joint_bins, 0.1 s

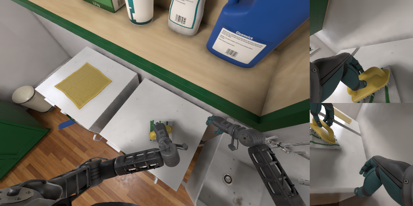R joints -2 52 -18 108 62 -51 -25, 450 -284 101, 0 0 -100, 71 71 0, 45, tips 15 17 124, 21 77 126, 4 77 125, -12 76 122. L joints 5 8 -63 108 -39 -103 86, 358 11 100, 14 8 -99, -83 -53 -16, 21, tips 15 -29 125, 21 -65 125, 4 -65 125, -13 -64 121. Torso joints 528. Base. Head 14 66. Camera 218 14 819, 39 10 -91, 24 -97 0

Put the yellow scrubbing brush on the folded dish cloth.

128 128 128 128 128 128 128 117 128 128 128 128 128 128 128 128 128 128 128 128 128 128 128 127 128 129 129 16 128 128 128 128 128 128 128 128 128 128 128 128 128 128 128 128 128 128
